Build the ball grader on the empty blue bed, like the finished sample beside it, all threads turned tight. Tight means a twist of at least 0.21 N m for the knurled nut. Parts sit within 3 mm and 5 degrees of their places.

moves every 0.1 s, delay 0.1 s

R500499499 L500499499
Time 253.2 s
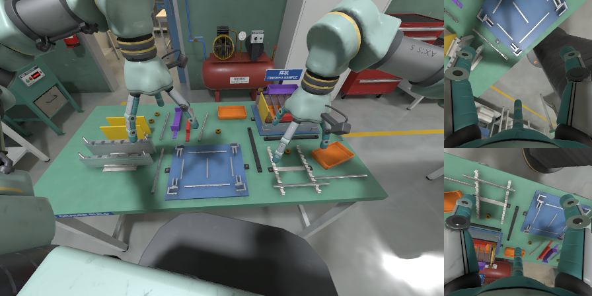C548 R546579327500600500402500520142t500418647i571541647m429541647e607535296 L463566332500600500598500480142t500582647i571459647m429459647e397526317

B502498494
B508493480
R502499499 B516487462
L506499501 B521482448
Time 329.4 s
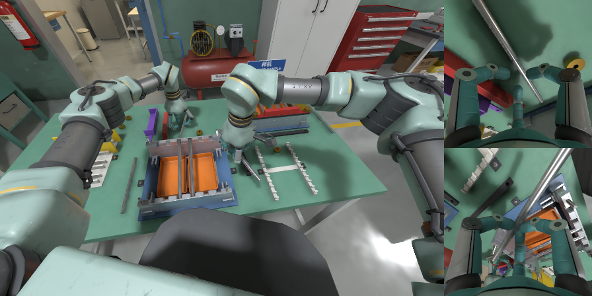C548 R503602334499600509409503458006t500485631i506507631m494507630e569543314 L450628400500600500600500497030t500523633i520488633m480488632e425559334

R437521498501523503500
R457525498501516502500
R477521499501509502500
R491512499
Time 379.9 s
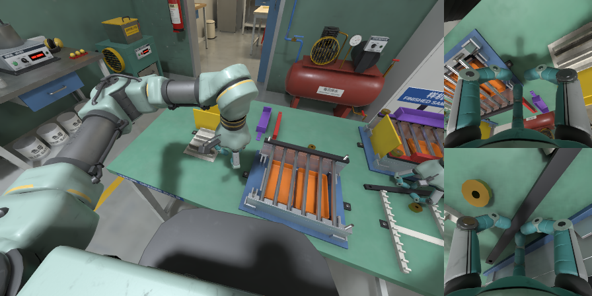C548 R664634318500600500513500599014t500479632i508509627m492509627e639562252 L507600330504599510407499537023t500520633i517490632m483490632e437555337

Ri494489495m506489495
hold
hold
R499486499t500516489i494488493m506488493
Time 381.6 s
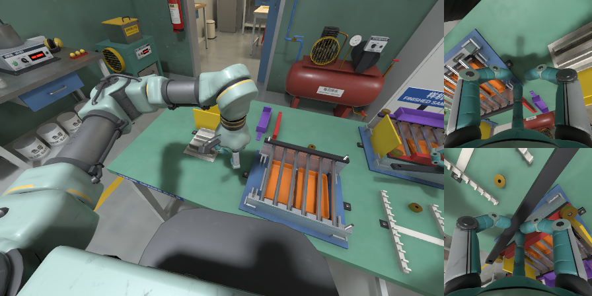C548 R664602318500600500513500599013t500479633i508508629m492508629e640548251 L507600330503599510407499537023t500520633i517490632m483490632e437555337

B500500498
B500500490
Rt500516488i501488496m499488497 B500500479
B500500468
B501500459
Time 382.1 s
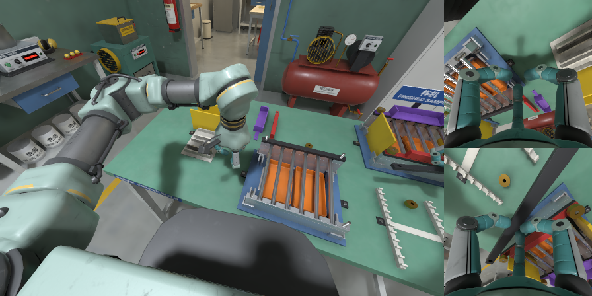C548 R664602318500600500513500599013t500479633i508508629m492508629e641548249 L507600330504599510407500537023t500520633i517490632m483490632e439555337

Rt500514492i493492492m507492492 B501500449
B500500440
B500500433
B501500428
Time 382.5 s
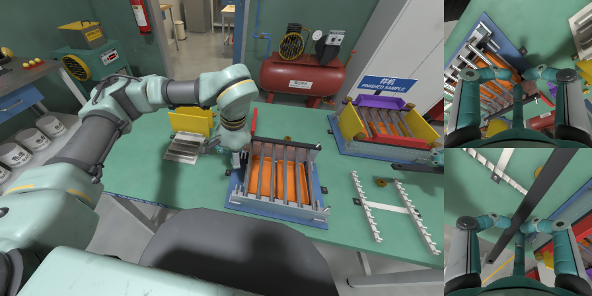C548 R664602318500600500513500599013t500479633i507509629m493509628e641548247 L507600330504599510407499537023t500520633i517490632m483490632e440555338

B501500424
B501500420
B501499419
B501499419
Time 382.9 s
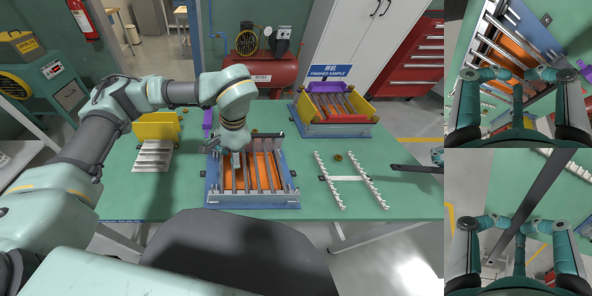C548 R664602318500600500513500599013t500479633i507509629m493509628e641548246 L507600330503599510407499537023t500520633i517490632m483490632e441555339

B500500421
B500500424
B500500429
B501500435
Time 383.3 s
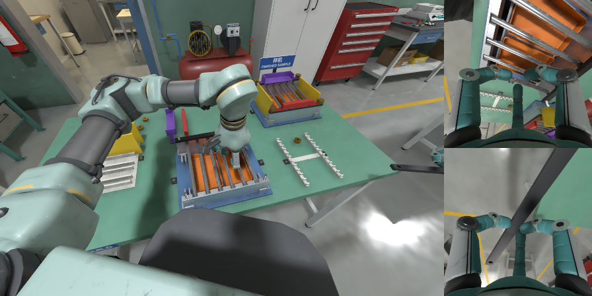C548 R664602318500600500513500599013t500479633i507509629m493509628e641548247 L507600330503599510407499537023t500520633i517490632m483490632e440555338

B501500442
R498498500 B501500451
B500500461
B500500471
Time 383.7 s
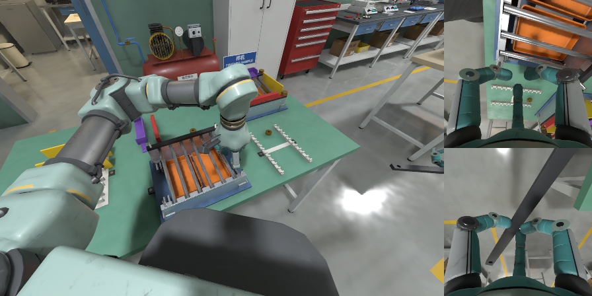C548 R664602318500600500513500599013t500479633i507509629m493509628e640548249 L507600331503599510407499537023t500520633i517490632m483490632e438555338

B500500481
hold
hold
hold
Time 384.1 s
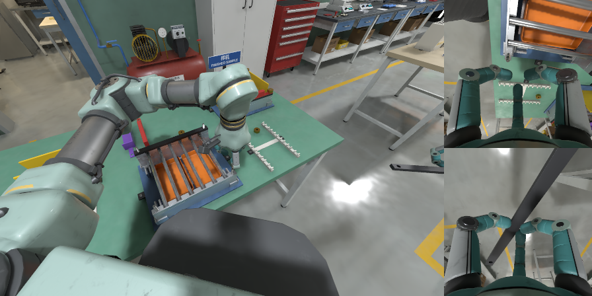C548 R664602318500600500513500599013t500479633i507509629m493509628e640548251 L507600331503599510407499537023t500520633i517490632m483490632e437555337

L487497506500497500500 B500500499
L473495513499494500500
L452492524499489499500
L437492532498486499500
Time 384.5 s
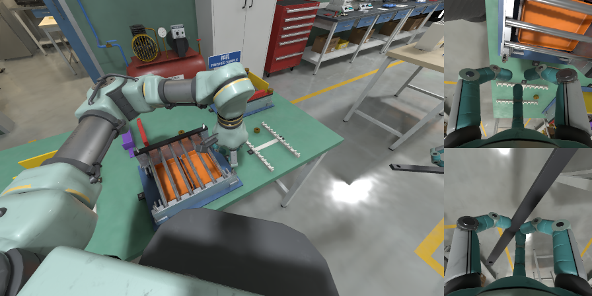C548 R664602318500600500513500599013t500479633i507509629m493509628e640548251 L504599332503599510406499535023t500520633i517490632m483490632e434555336

L426493538498484499500
L422495540497483499500
L421499541498482499500
L422502541498482500500
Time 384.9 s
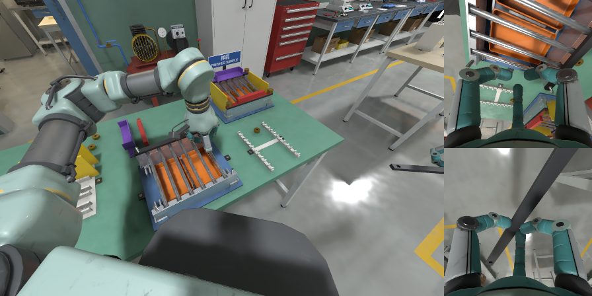C548 R664601318500600500513500599013t500479633i507509629m493509628e640548251 L482598344503600508402501518023t500520633i517490632m483490632e412554331

L422506541498482500500
L421509541498482500500
L421512541498482500500
L422515540498482500500
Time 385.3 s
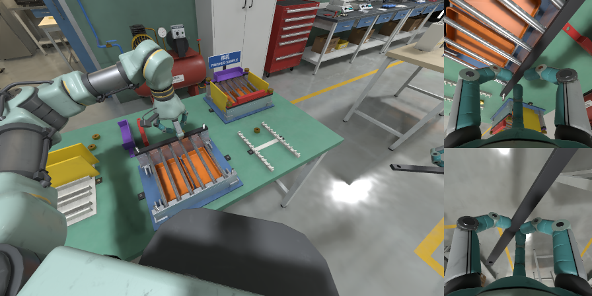C548 R664602318500600500513500599013t500479633i507509629m493509628e640548251 L457599358502600505400502498023t500520633i517490632m483490632e395554321

L423519540498482500500
L423522540498483501500
L424525539498483501500
L425527538499483501500
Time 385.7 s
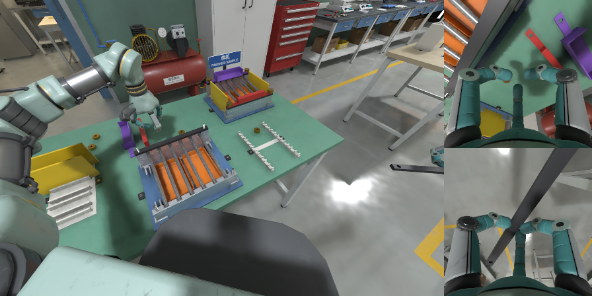C548 R664602318500600500513500599013t500479633i507509629m493509628e640548251 L428606374502600502403502475023t500520633i517490632m483490632e387556315

L428529537499483501500
L433529535499485501500
L448528527499488501500
L465524518500492501500
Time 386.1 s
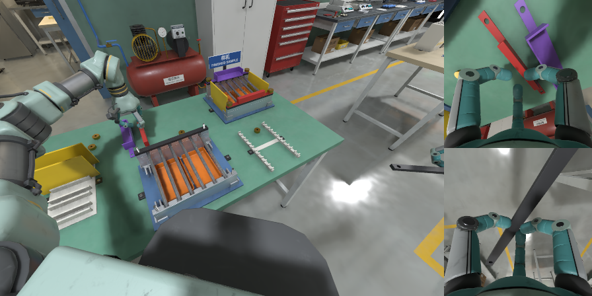C548 R664602318500600500513500599013t500479633i507509629m493509628e641548251 L405616386501600500410501457023t500520633i517490632m483490632e390559317

L482515509
L492507503501498501500
hold
hold
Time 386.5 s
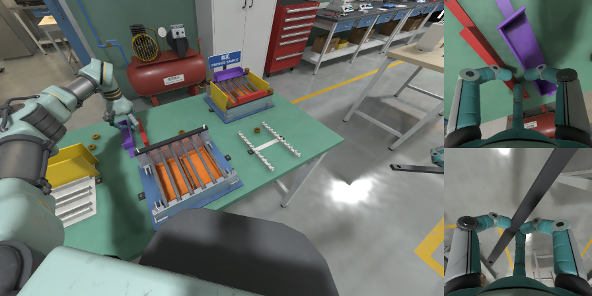C548 R664602318500600500513500599013t500479633i507509629m493509628e641548251 L398621390500600500412500453023t500520633i517490632m483490632e393561319

hold
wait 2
L501499499
hold
L501498499
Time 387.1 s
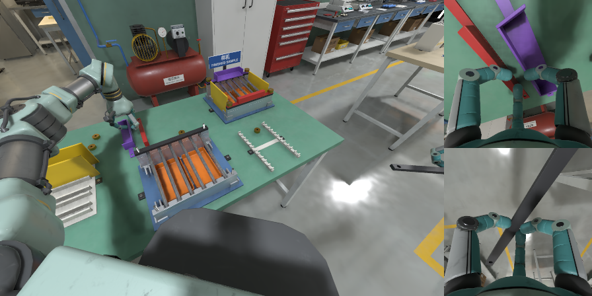C548 R664602318500600500513500599013t500479633i507509629m493509628e641548251 L398622390500600500412500452023t500520633i517490632m483490632e393561319

hold
hold
L495506499
L491514499
L491521499
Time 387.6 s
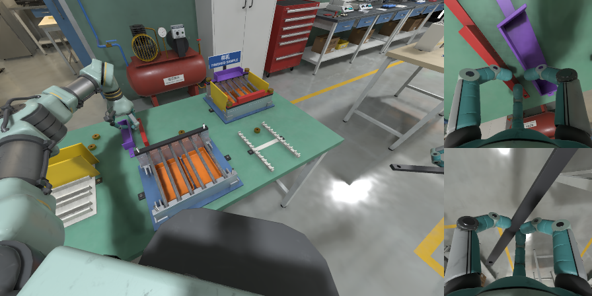C548 R664602318500600500513500599013t500479633i507509629m493509628e641548251 L398622390500600500412500452023t500520633i517490632m483490632e393561319

L494521499
L497515498
L499507498
L500502498500499500500
